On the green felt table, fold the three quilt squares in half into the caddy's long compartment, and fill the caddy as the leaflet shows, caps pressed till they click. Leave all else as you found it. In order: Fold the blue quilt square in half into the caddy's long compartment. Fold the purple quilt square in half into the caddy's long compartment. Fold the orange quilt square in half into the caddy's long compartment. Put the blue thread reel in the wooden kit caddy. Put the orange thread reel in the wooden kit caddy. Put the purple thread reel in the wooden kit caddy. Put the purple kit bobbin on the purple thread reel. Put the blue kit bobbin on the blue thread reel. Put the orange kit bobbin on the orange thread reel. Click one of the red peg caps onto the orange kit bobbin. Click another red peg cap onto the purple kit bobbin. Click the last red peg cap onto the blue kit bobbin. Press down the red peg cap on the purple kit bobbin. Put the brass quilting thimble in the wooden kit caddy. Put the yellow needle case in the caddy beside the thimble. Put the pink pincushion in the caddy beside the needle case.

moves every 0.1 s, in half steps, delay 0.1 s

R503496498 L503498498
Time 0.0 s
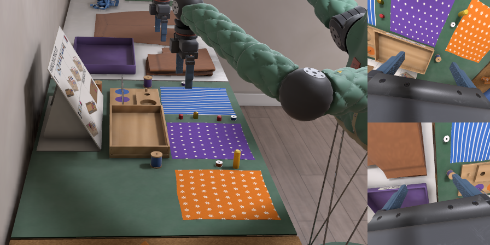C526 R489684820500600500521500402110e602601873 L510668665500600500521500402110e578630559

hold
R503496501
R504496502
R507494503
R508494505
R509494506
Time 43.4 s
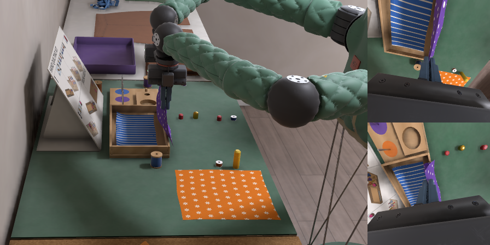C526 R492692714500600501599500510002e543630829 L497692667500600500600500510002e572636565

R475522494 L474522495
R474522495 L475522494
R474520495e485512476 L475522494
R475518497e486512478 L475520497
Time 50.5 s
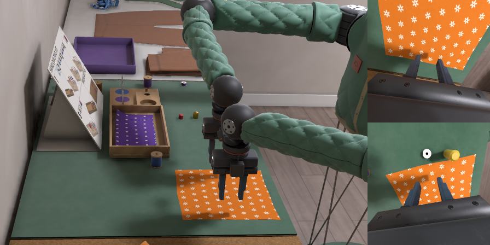C526 R539717631500600501600500509040e523640754 L543717584500600500600500509039e645647511

R506530501e500520486 L504530502
R503520501 L504520500
R501508502 L503508501
hold
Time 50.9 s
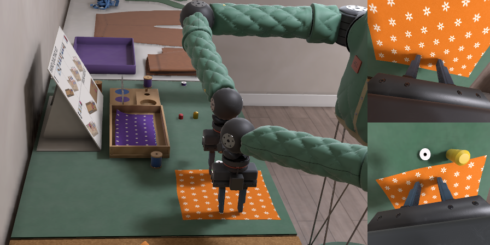C526 R539725630500600500600500509040e523644753 L543725583500600500600500509039e645650511

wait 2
R501498502
hold
R500498504 L500496504
hold
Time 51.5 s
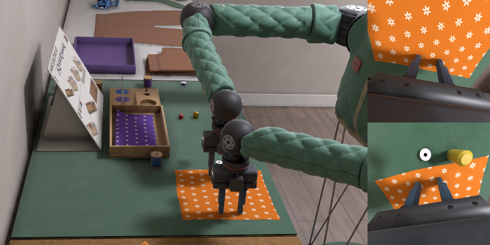C526 R539725630500600500600500509040e523644753 L543726583500600500600500509039e645651511

L500496504
hold
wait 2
R501498502 L501498502
R501502502 L501502502
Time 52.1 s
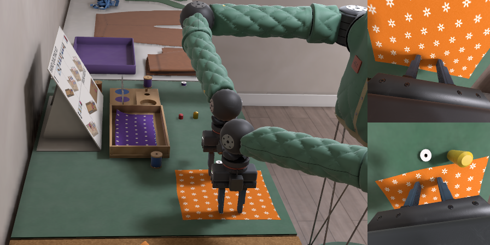C526 R539725631500600500600500509040e523644753 L543726584500600500600500509039e645651511

R501504502 L502504503
R501502502 L502502503
R501502502 L501502502
hold
hold
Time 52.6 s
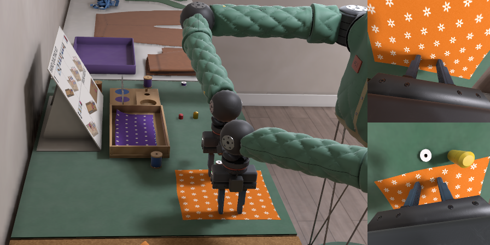C526 R539726631500600500600500509040e523645753 L543726584500600500600500509039e645651511

R501504502500500500495 L502504503500500500496
hold
R501502502 L501502502
hold
R499502503500500500494 L501502502500500500494
